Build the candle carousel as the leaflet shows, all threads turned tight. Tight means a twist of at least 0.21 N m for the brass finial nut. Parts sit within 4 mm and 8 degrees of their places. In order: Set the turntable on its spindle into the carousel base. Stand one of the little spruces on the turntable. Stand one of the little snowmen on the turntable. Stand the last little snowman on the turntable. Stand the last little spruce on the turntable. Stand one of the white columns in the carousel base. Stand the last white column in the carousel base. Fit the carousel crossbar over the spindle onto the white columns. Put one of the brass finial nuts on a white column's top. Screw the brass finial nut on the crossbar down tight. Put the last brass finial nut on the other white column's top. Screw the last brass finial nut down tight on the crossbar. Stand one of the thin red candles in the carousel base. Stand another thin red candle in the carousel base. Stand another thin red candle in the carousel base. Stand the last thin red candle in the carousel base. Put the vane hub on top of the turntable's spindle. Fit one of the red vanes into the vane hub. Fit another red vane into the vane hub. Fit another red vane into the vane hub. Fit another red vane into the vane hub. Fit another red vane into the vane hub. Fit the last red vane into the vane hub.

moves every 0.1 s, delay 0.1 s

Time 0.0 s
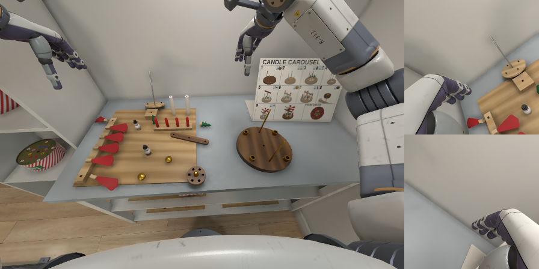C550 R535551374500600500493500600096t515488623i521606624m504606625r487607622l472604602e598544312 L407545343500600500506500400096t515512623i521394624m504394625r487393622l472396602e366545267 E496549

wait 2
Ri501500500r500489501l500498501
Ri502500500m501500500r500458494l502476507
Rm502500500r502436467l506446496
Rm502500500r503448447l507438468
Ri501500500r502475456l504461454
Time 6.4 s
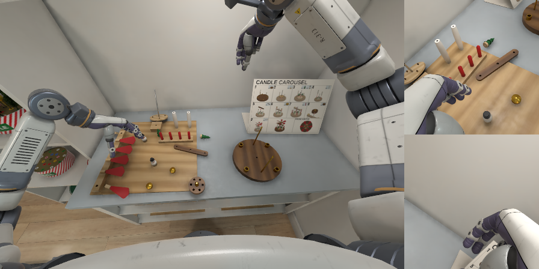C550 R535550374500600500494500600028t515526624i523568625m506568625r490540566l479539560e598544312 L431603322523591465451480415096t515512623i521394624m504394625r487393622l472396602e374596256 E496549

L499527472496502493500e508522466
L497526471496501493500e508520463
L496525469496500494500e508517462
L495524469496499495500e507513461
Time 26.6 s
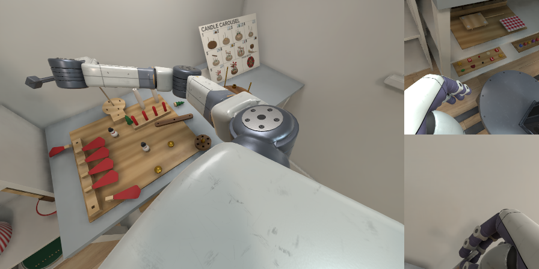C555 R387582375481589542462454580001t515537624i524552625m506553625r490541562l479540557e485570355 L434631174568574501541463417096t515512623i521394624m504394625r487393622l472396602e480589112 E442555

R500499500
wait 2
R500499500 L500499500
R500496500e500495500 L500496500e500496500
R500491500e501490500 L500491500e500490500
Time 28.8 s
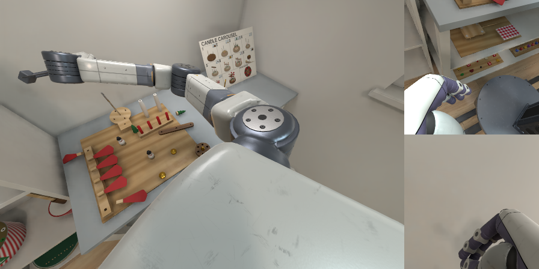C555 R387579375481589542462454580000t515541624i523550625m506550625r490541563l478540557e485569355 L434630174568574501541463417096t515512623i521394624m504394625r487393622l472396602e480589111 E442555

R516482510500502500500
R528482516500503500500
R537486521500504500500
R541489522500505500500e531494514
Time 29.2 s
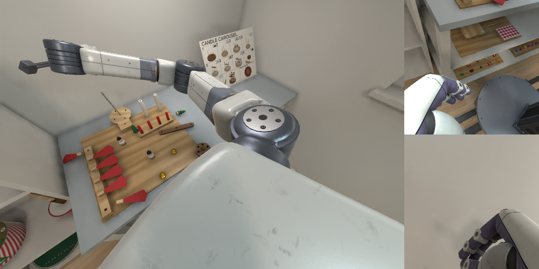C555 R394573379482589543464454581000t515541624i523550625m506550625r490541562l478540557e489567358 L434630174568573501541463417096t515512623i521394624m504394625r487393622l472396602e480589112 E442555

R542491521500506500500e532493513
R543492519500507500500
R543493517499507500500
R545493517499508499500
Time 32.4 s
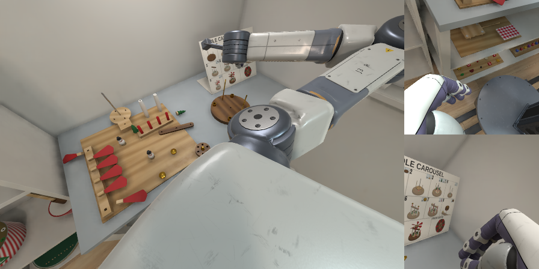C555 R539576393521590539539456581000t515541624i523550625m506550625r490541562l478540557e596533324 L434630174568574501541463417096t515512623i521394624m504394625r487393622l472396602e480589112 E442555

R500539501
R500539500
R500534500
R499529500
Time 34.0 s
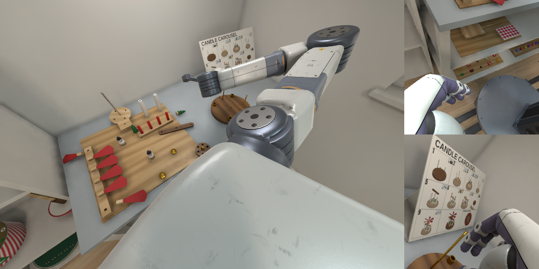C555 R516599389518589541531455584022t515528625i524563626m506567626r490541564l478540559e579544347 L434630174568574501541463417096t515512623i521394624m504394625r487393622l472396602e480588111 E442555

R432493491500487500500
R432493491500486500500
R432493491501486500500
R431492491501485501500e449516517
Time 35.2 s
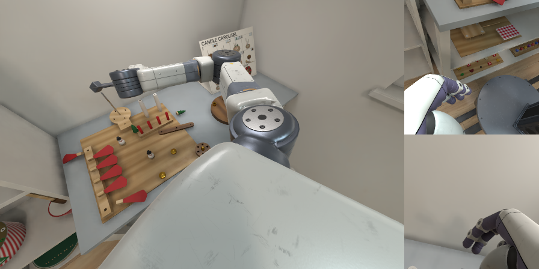C555 R430590378492589544479455587028t515525624i524568625m506568625r490540566l478539559e517564366 L434630174568574501541463417096t515512623i521394624m504394625r487393622l472396602e480588111 E442555

R432495492501489500500e451498489
R435497492501490500500
R441499493500492501500
R454499495500495501500
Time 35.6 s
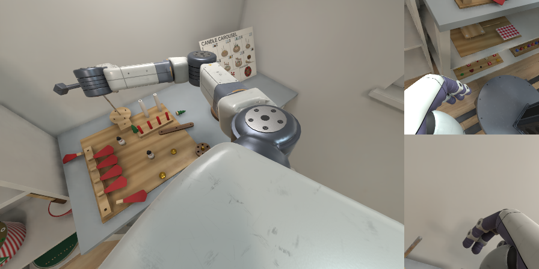C555 R402588374485589543466455582028t515525624i524568625m506568625r490541566l478539559e497563361 L434630174568574501541463417096t515512623i521394624m504394625r487393622l472396602e480588111 E442555

R469499497500497501500
R485500499
hold
hold
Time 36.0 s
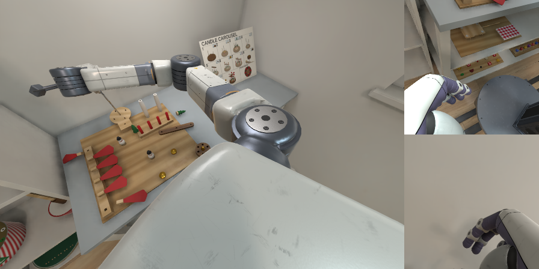C555 R388588373483589542462455580028t515525624i524568625m506568625r490541566l478539559e486563357 L434630174568574501541463417096t515512623i521394624m504394625r487393622l472396602e480588111 E442555

hold
hold
hold
R500511501
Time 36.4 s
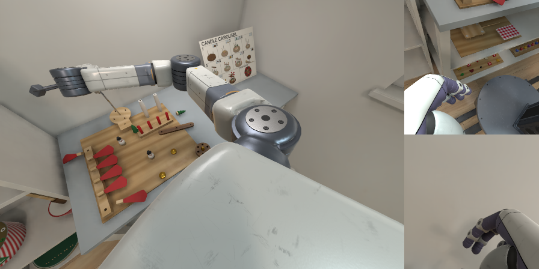C555 R388588373482589542462454580028t515525624i524568625m506568625r490540566l478539559e486564357 L434630174568574501541463417096t515512623i521394624m504394625r487393622l472396602e480589111 E442555

R500522501
R499530502e502510499
R498530503501500500500
R499530503
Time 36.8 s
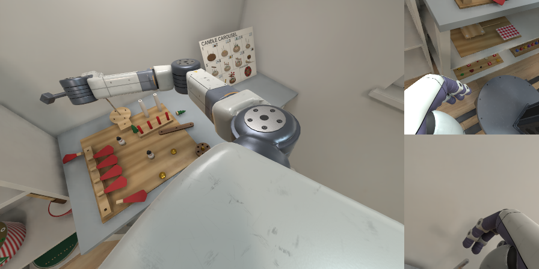C555 R387598374482589543462454580028t515525624i524568625m506568625r490541566l478539559e486567356 L434630174568574501541463417096t515512623i521394624m504394625r487393622l472396602e480588111 E442555

R499528502
R500523503
R499517502
R499509501
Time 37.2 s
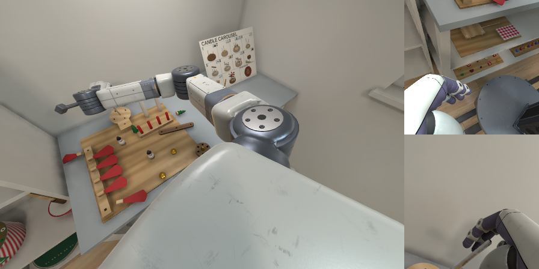C555 R387607375482589543462454580028t515525624i524568625m506568625r490540566l478539559e486571355 L434630174568574501541463417096t515512623i521394624m504394625r487393622l472396602e480588111 E442555

hold
R500500500
Rt500506500i500496500m500496500
hold
Rt500506500i500495500m500496500
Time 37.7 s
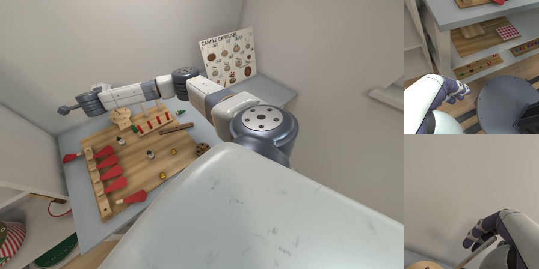C555 R387609375482589543462454580023t515528624i524566625m506566625r490540566l478539559e486573355 L434630174568574501541463417096t515512623i521394624m504394625r487393622l472396602e480588111 E442555

Rt500505500i500495500m500496500
Rt500504500i500495500m500496500
Rt500504500i500495500m500496500
Rt500504500i500495500m500495500
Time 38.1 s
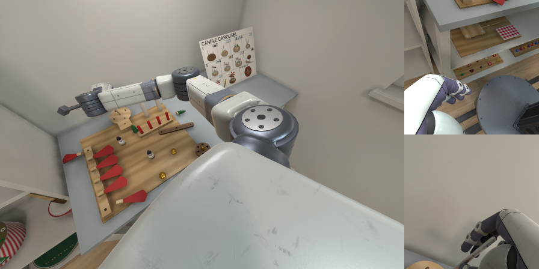C555 R387609375482589543462454580012t515534624i524560625m506561625r490540566l478539559e486573355 L434630174568574501541463417096t515512623i521394624m504394625r487393622l472396602e480588111 E442555

Rt500505500i500495500m500495500
Rt500505500i500495500m500495500
Rt500505500i500495500m500495500
Rt500505500i500495500m500495500
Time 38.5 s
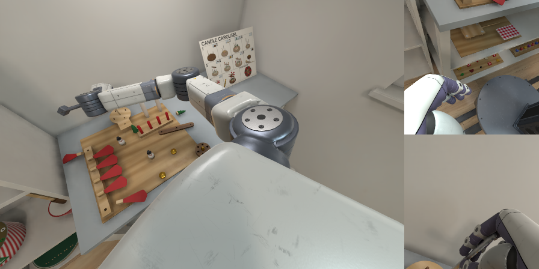C555 R387609375482589543462454580001t515539625i524555626m506555625r490540566l478539559e486573355 L434630174568574501541463417096t515512623i521394624m504394625r487393622l472396602e480588111 E442555

Rt500502499i499499499m500500499
Rt500504498i499499499m500499499r500500499l501500499
R500500500m500500499r500500497l501500498
Rt500505499i500497500m500497500
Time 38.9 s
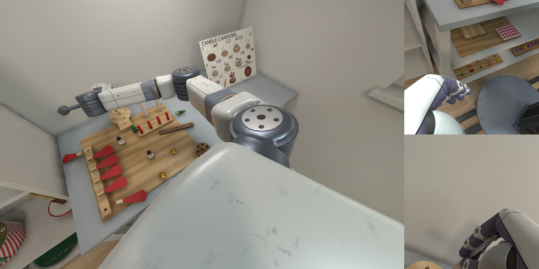C555 R387609375482589543462454580000t515541624i524553625m506555625r490541565l479539559e486573355 L434630174568574501541463417096t515512623i521394624m504394625r487393622l472396602e480588111 E442555

Rm500497499r500500497l500500498
R500498501500500501500
R499495502499499502500
R499492503
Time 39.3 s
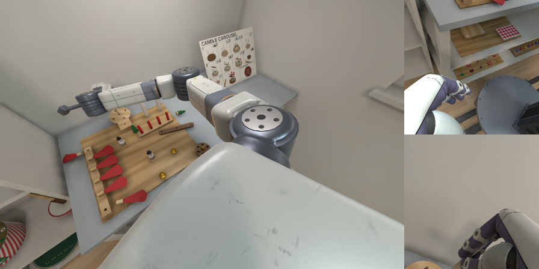C555 R387608375482589543462454580000t515542624i524552626m506553625r490540562l479540557e486573355 L434630174568574501541463417096t515512623i521394624m504394625r487393622l472396602e480588111 E442555

R500488502
R500489501e500492502
R500493500
hold
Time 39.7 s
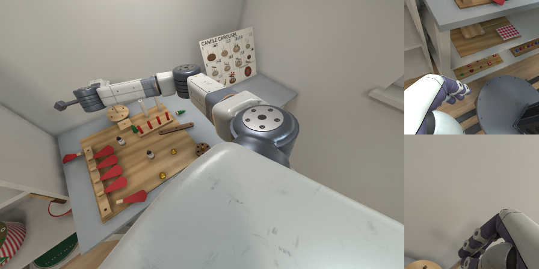C555 R387604376480589542462454580000t515542624i524552626m506553625r490540562l479539557e487571356 L434630174568574501541463417096t515512623i521394624m504394625r487393622l472396602e480589111 E442555

hold
hold
R502490502
R504480505500501500500
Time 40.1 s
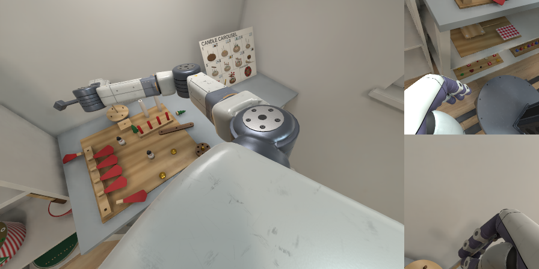C555 R387604376481589542462454580000t515542624i524552626m506553625r490540562l479539557e487570356 L434630174568574501541463417096t515512623i521394624m504394625r487393622l472396602e480588111 E442555

R512475514500502500500
R520478523500503500500
R528481531500504500500e525489513
R531483532500504500500e528488513
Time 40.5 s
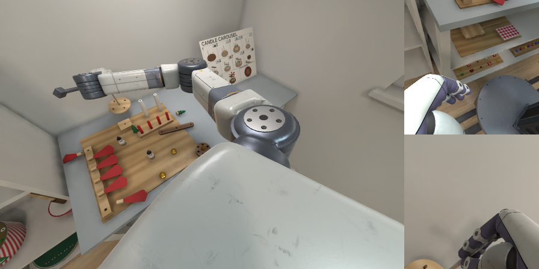C555 R394594384482589542465454582000t515542624i524551626m506553625r490540562l479539557e494566360 L434630174568574501541463417096t515512623i521394624m504394625r487393622l472396602e480588111 E442555

R533483531500505500500
R534484528500506500500
R535484527500507500500
R536484526500507499500
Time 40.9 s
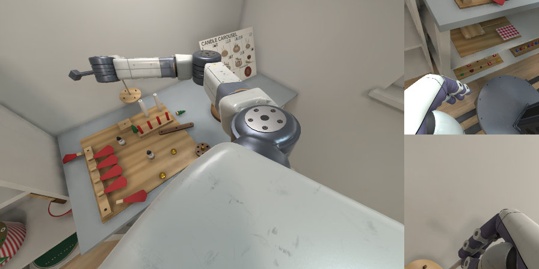C555 R408588397486589544472454584000t515542624i524551626m506553625r490540562l479539557e506563364 L434630174568574501541463417096t515512623i521394624m504394625r487393622l472396602e480589111 E442555

R537485525500507499500e526491506
R539485524501508499500e528491505
R540485522500508500500e527492504
R541485520500508500500e529493503
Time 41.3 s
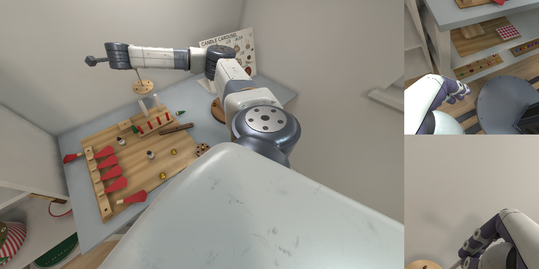C555 R422583406491589545480454586000t515542624i524551626m506553625r490540562l479539557e514561366 L434630174568574501541463417096t515512623i521394624m504394625r487393622l472396602e480589111 E442555

R542486518500509500500e527493502
R542486516500509499500e528493501
R542486514500509499500e529494500
R543486512500509499500e529494499
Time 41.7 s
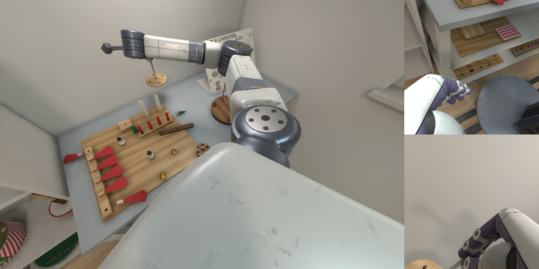C555 R440577413496589546490454588000t515542624i524551626m506553625r490540562l479539557e526558367 L434631174568574501541463417096t515512623i521394624m504394625r487393622l472396602e480589111 E442555

R544487510500509500500e529494498
R545488508500509500500e529492497
R545488505500509499500
R546488503500510499500
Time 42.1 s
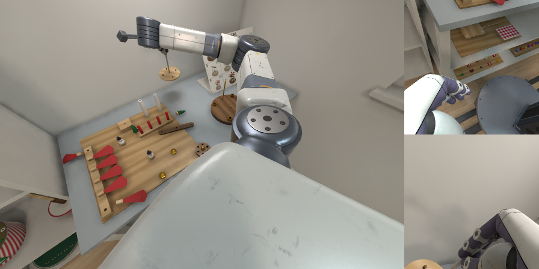C555 R461571417503589546503454589000t515542624i524551626m506553625r490540562l479539557e541553366 L434629174568574501541463417096t515512623i521394624m504394625r487393622l472396602e480588111 E442555

R546489501500510499500
R546490499500509500500
R546490497500509499500
R546491495500509499500
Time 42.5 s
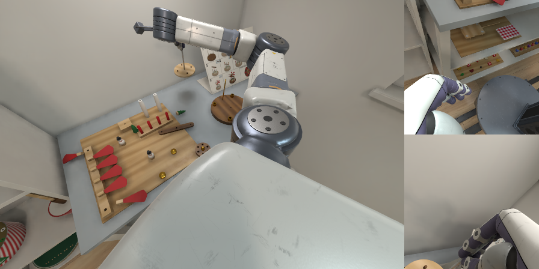C555 R478567417509589545513454588000t515542624i524551626m506553625r490540562l479539557e550552363 L434630174568574501541463417096t515512623i521394624m504394625r487393622l472396602e480588111 E442555

R546492492500509499500
R545493490500509500500
R545493487500508500500
R545495486499508500500
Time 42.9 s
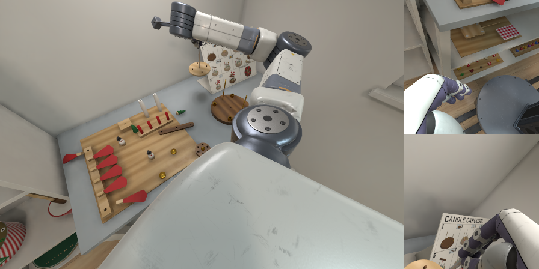C555 R497564414515589544524454585000t515542624i524551626m506553625r490540562l479539557e563550358 L434630174568574501541463417096t515512623i521394624m504394625r487393622l472396602e480588111 E442555

R544496484499508499500
R544498482499508499500
R542500479500507499500
R541502478500506500500e532498473
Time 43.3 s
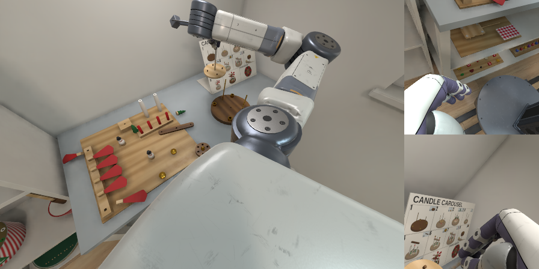C555 R515563407520589541532454583000t515542624i524551626m506553625r490540562l479539557e576548350 L434630174568574501541463417096t515512623i521394624m504394625r487393622l472396602e480588111 E442555

R541505476500506500500e530501471
R539509475500505500500
R534516476499504499500
R529523478499504499500
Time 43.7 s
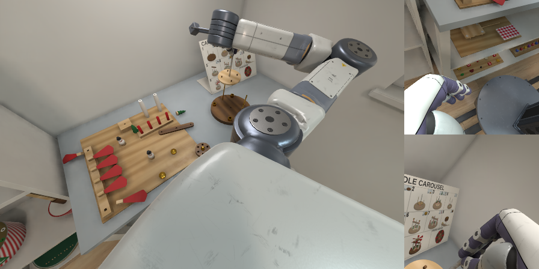C555 R532566397523589540538454580000t515542624i524551626m506553625r490540562l479539557e589548338 L434630174568574501541463417096t515512623i521394624m504394625r487393622l472396602e480589111 E442555

R519530485
R508536493500502500500
R502538498
R500539500
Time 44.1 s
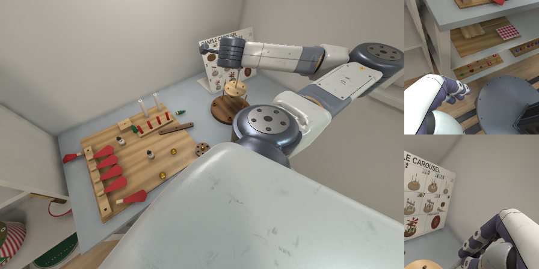C555 R539581391525589539541454579000t515542624i524551626m506553625r490540562l479539557e596545328 L434630174568574501541463417096t515512623i521394624m504394625r487393622l472396602e480588111 E442555

R499538500
R499536500e497500507
R500532500e496502507
R500525500
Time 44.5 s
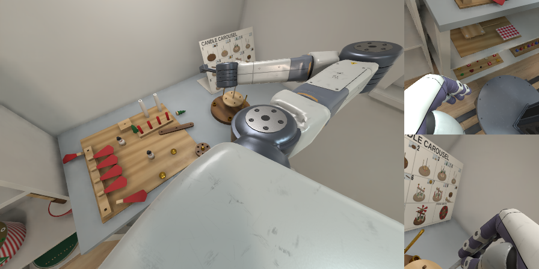C555 R539595391525589539541454579000t515542624i524551626m506553625r490540562l479539557e595545330 L434630174568574501541463417096t515512623i521394624m504394625r487393622l472396602e480589111 E442555

R500514500
R500505500
hold
hold
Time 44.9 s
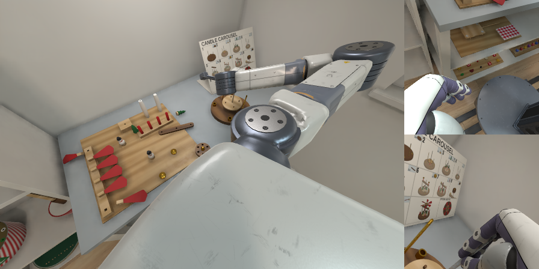C555 R539600391525589539541454579000t515542624i524551626m506553625r490540562l479539557e593545332 L434630174568574501541463417096t515512623i521394624m504394625r487393622l472396602e480589111 E442555

R500499500
hold
hold
R498500500500505500500
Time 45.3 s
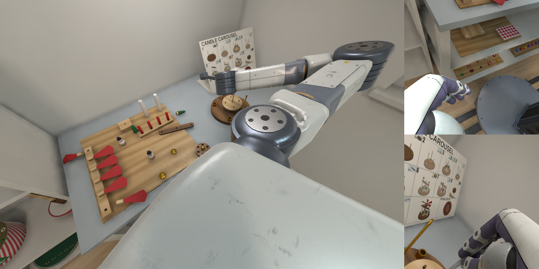C555 R539600391525589538541454579000t515542624i524551626m506553625r490540562l479539557e593545332 L434630174568574501541463417096t515512623i521394624m504394625r487393622l472396602e480589111 E442555

R496501500500510500500
R494502500500512500500
R494502500500512500500
R495501500500511500500
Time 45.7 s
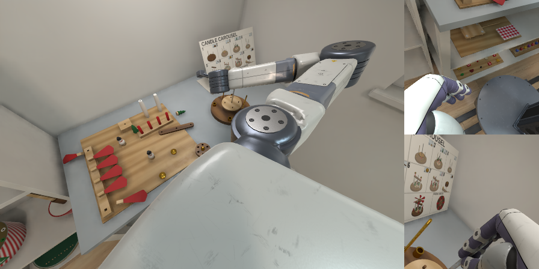C555 R537601391531589534553454571000t515542624i524551626m506553625r490540562l479539557e588548339 L434630174568574501541463417096t515512623i521394624m504394625r487393622l472396602e480589111 E442555

R496500500500510500500e483498516
R498501501500508500500e485492513
R500504501500505499500
R502505501500503499500
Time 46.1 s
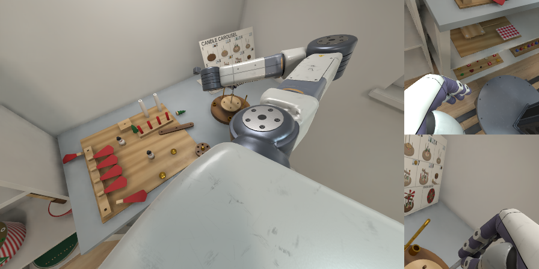C555 R536601391534589531561454565000t515542624i524551626m506553625r490540562l479539557e583546344 L434630174568574501541463417096t515512623i521394624m504394625r487393622l472396602e480588111 E442555

R502505502500501500500
R503504502
R503504502
R502505501
